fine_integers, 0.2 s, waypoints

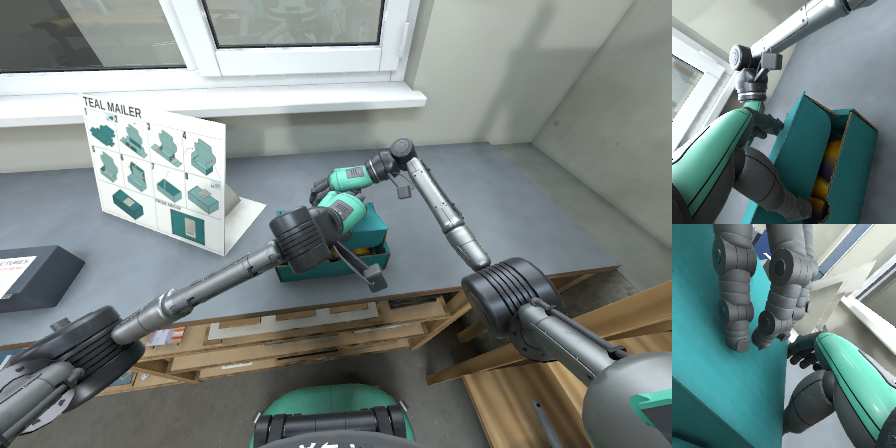R 569 -24 826, 1 35 -94, -6 94 35, 80, tips 15 -1 124, 21 94 125, 4 94 125, -12 95 122, -28 94 107. L 450 -48 882, 35 1 -94, -74 61 -27, 96, tips 15 10 122, 21 -104 125, 4 -106 125, -13 -107 122, -28 -105 102. Base. Head -4 40. Camera 154 -5 1256, 64 -5 -76, -6 -100 1
56913,-2426,82632,-850,30681,5546,7972,1495,-96,12437,2088,9381,12494,405,9372,12499,-1235,9494,12169,-2767,9438,10728,44994,-4814,88236,-12373,25251,-2050,9600,1515,972,12249,2131,-10421,12474,427,-10636,12521,-1285,-10654,12172,-2824,-10466,10205,0,0,0,-613,7066

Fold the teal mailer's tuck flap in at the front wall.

56854,-2406,82609,-836,30695,5443,7999,1602,-146,12442,2111,9424,12499,407,9391,12500,-1231,9511,12167,-2795,9493,10701,45058,-4876,87683,-12399,25474,-1493,9600,1415,772,12249,2126,-10666,12358,431,-10626,12523,-1280,-10653,12174,-2763,-10418,10258,-18,-2,0,-625,7097
